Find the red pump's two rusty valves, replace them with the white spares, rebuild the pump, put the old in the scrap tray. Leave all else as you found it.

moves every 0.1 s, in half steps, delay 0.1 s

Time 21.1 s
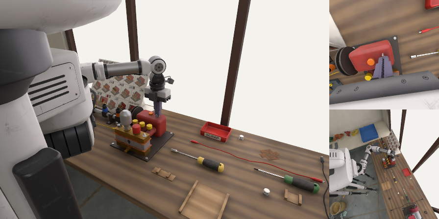C529 R493617450500600500585500448007e409559416

hold
hold
R498494499
R496472499
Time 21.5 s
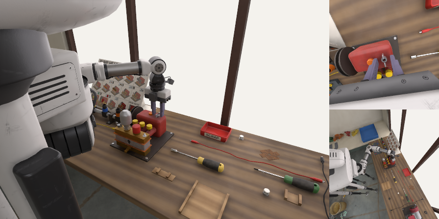C529 R493617450500600500585500448034e409559416

R486452497
R458454493498500495500
R430472488494500489500
R413490486490498486500
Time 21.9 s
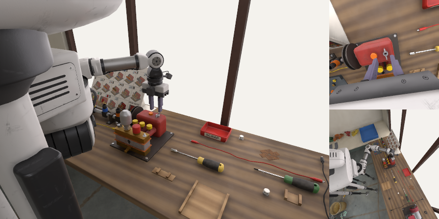C529 R490610449501600499585498448034e406556414

R410502483490500486500e418534441
R408506482490500486500
R408506482490500486500
R409504485490500488500
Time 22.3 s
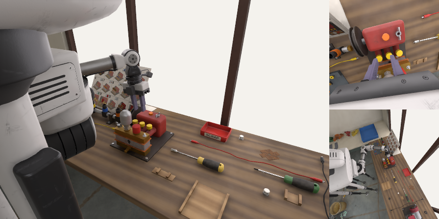C529 R468609445514599492584484449034e384563398

R414506484492500488500
R436514488495500492500
R460520491496500494500
R482518497
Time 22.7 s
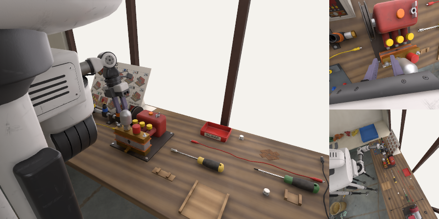C529 R453611443522597487583475450034e376568387

R494510500
hold
hold
hold
hold
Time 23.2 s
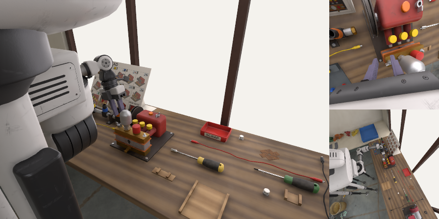C529 R451613442522597486583474450034e375569387

hold
R488504481
R477510459
R468512443
R466514442
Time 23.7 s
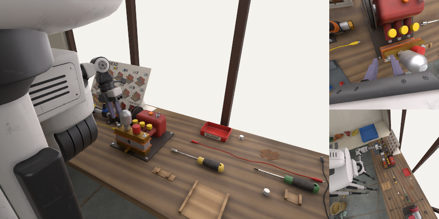C529 R447614435522597487583474450034e371571380

R478526462
R495536485
R518530498
R535514503
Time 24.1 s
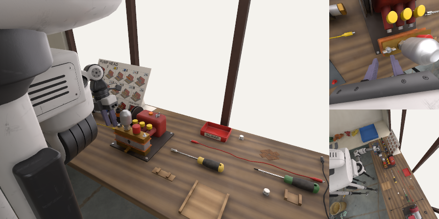C529 R446620430522597487583474450034e369574375

R540504519
R531500537
R513500550
R489500545
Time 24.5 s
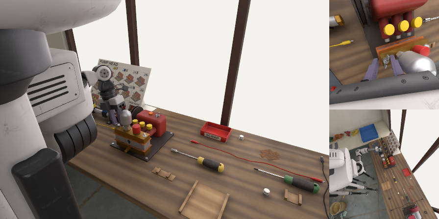C529 R452620436522597486582474450034e373574383

R466500528
R454500508
R457500484
R467500464
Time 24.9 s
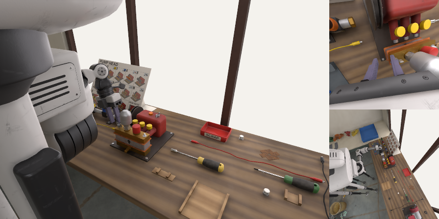C529 R444620439522597487583474450034e371573380

R488500453
R511500455
R533500470
R543500489
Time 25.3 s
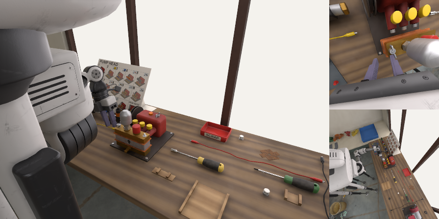C529 R445620431522597487583474450033e369574375

R544500515
R535500537
R514500548
R491502546
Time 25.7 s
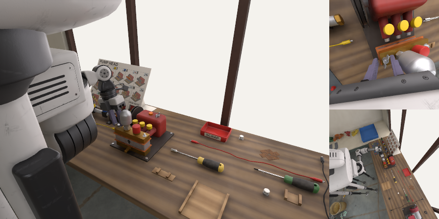C529 R452620436522597486583474450034e373573383

R467500530
R455500513
R456500487
R467500464
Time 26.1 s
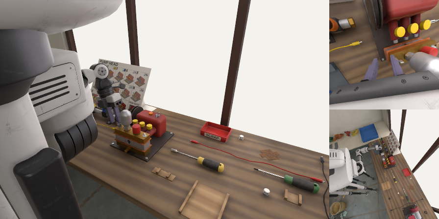C529 R445621440522597486583474450034e373573382

R486500452
R507500453
R531500469e502510501
R545500489
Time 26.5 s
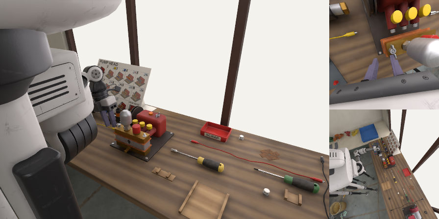C529 R445620431522597487583474450033e369574375

R546500513
R536500535
R514500548
R492502548
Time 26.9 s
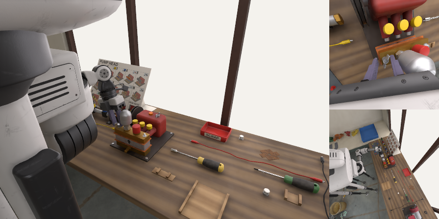C529 R452620436522597486583474450034e373574383

R471500532
R456500513
R456500487
R466500466
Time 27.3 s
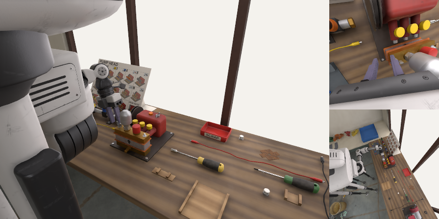C529 R446620440522597486583474450034e373574382

R486500454
R505500453
R529500468
R544500487
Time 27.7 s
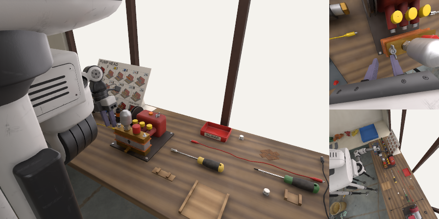C529 R445620431522597487583474450033e369574375

R544500513
R536500535
R516500547
R499502547
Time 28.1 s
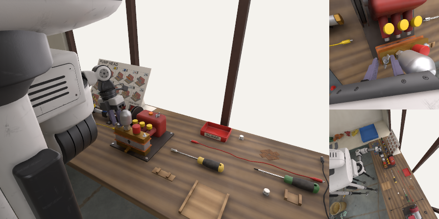C529 R452620434522597486582474450034e372574381

R492500531
hold
hold
hold
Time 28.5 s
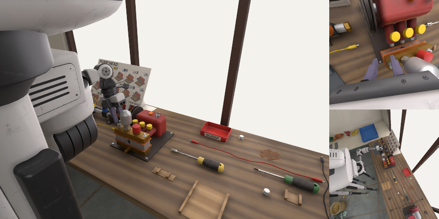C529 R451620440522597486583474450034e374573384

R478500502
R458500503
R454500487
R466500466
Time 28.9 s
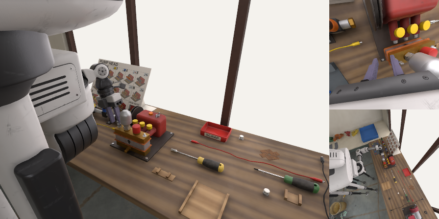C529 R446620440522597487583474450034e373573382

R486500454
R503500452
R525502467
R542502484
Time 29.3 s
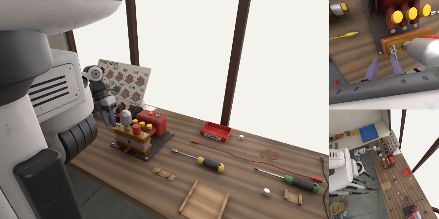C529 R444620431522597487583474450033e368574374

R545500511
R537500531
R523500541
R511502534
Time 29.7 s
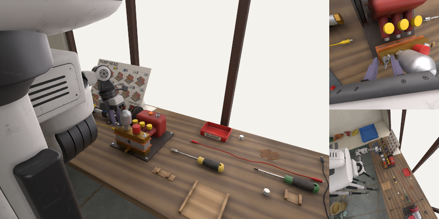C529 R452620434522597486583474450034e372574380

R501500520
R500496506502500501500
R505488504508500512500
R511478504514500525500
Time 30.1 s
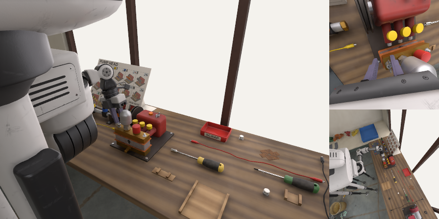C529 R452620438519597489583478449034e374571385

R515472506518500531500
R515472506519500529500e521454534
R509482504513500518500
hold
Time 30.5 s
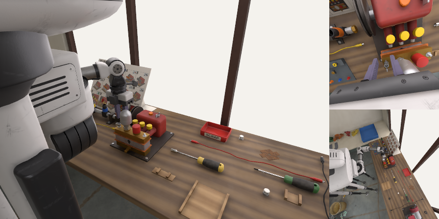C529 R455614439500600501585500448034e378562391

R500498500
hold
R500500500498500499480
hold
hold
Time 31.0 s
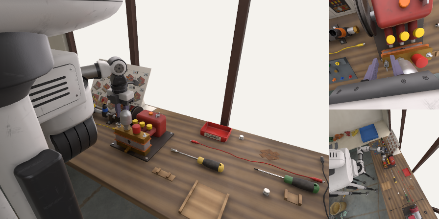C529 R455614439500600500585500448034e378562391

hold
hold
hold
R498500495
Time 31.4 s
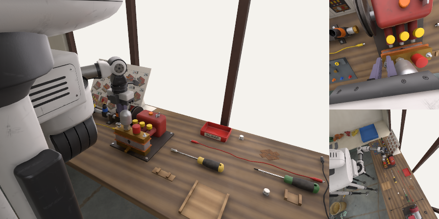C529 R455614439500600500585500448014e378562391

R487500478
R478502462
R481504467
R491508484
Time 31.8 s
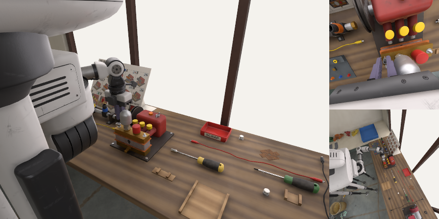C529 R452615434500600500585500448014e374563386

R498512495
R501514498
hold
R500504500
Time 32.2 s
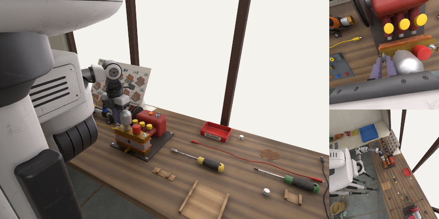C529 R451617432501600500585500448014e374563386

hold
hold
R500500500499500502486
hold
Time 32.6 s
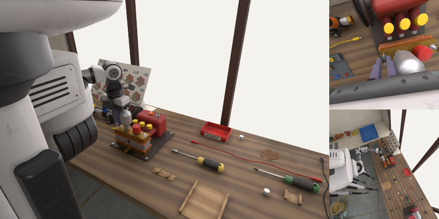C529 R451617432500600500585499448014e374563386

hold
hold
hold
hold
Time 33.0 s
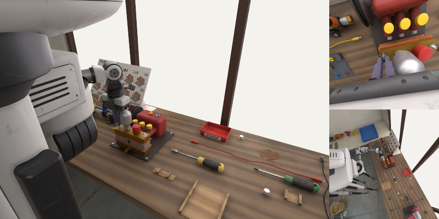C529 R451617432500600500585500448003e374563386

hold
hold
R506476511
R516456525
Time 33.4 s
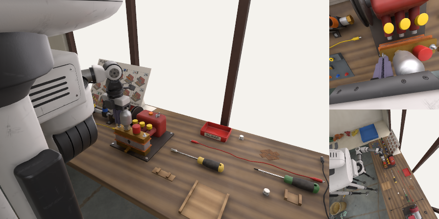C529 R451617432500600499585500448003e375562387

R536458557503500499500
R552480578
R569490584
R577496579
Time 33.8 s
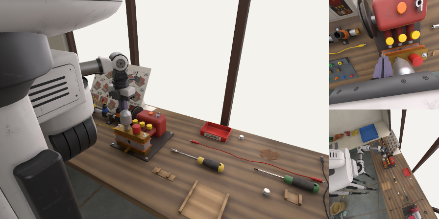C529 R460610445500600499585500448003e386558400

R581504569
R575516561
R550532538
R521542517
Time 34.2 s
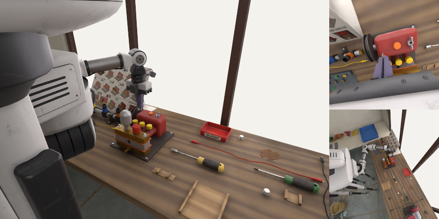C529 R474611457499600499585500448003e398558410

R505530504
hold
hold
R500504500500500500521
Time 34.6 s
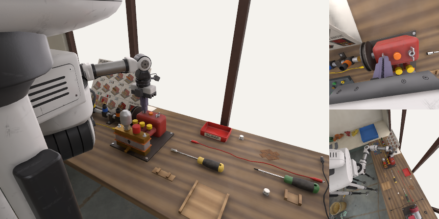C529 R477616460500600500585500448003e401561411

hold
hold
hold
hold
hold
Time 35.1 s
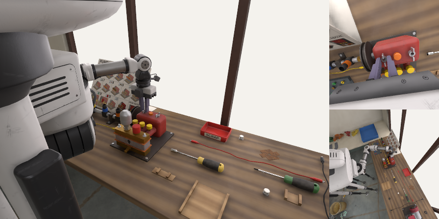C529 R477617460500600500585500448024e401561411

R498484495e496500499
R496456488
R484442468
R472446440
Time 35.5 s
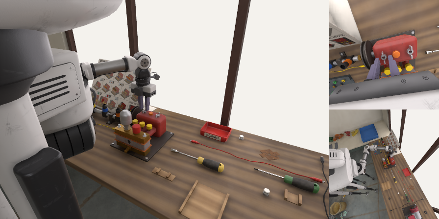C529 R477613458500600500585500448024e400560411

R462454419
R459456412
R459458412
R458458413498502499500
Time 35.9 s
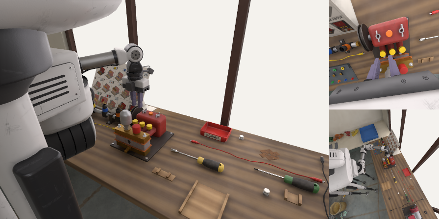C529 R470602444500600501585500448024e390555403

R465468424e456466447
R475488443e468462456
R485502466e483474472
R494506487e494492489
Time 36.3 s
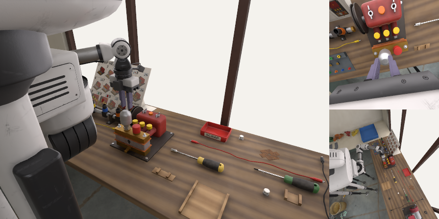C529 R462596427500600500585500447024e379548391

R499504497e500504500
hold
hold
hold
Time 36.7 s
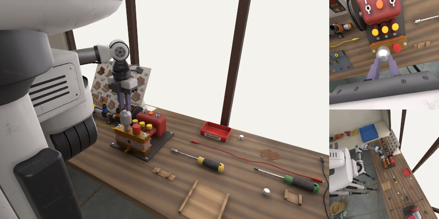C529 R461597426500600500585500447024e379548391

R500500500500500500540
R500500500500500500540
R500500500500500500540
R500500500500500500540
R500500500500500500527
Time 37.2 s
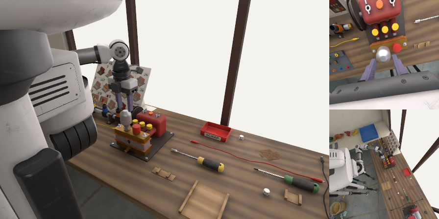C529 R461597426500600500585500447060e379548391

hold
hold
hold
R498510499
R496530499500498500500
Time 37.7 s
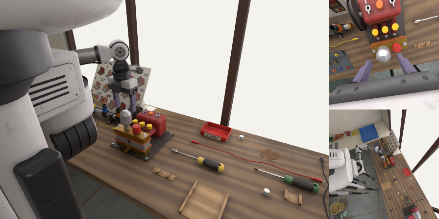C529 R461597426500600500585500447072e379548391

R496548499
R498558499
R500554500
R500542500
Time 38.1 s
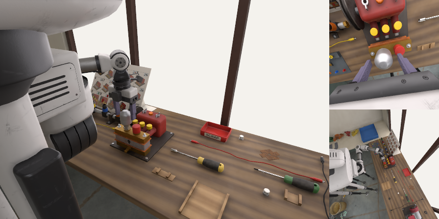C529 R461608426500600500585500448072e378554391

R500526500
hold
R500502500
hold
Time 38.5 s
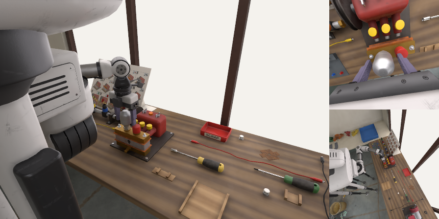C529 R461611426500600500585500448072e378556391

hold
R500500500500500500466
hold
hold
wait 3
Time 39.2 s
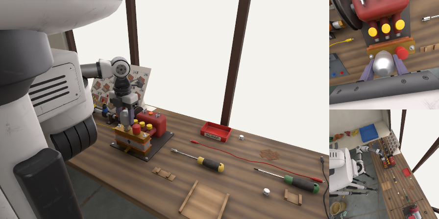C529 R461611426500600500586500448047e378556391

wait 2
R501480498
R501458498
R498428499
R491408496501498498500
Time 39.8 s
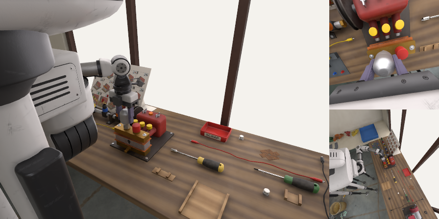C529 R461609426499600500585500448047e378554391

R462426492501492498500
R435460486500486500500
R417486481500484500500
R416492479501484498500
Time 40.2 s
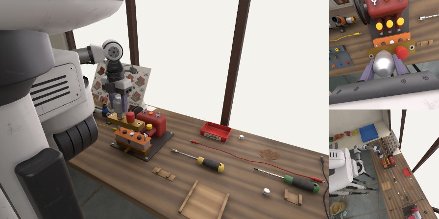C529 R454596425499600500588501453047e374548384

R416494479499484497500
R415498481498482499500
R421512483500482500500
R429530484501484498500
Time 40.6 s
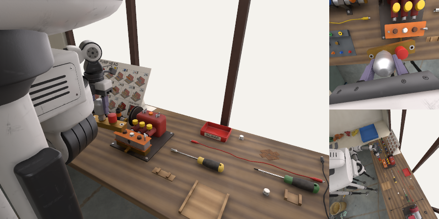C529 R433597420499600500594501465047e363552363

R449550487499490497500
R469566492
R487574495
R495576496
